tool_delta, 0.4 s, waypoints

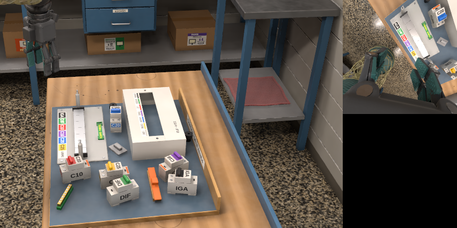R -353 777 1417, -2 100 0, 76 1 -64, 66. Camera 1050, 2 55 83, 100 -4 0

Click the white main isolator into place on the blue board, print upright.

R524639502499500480500
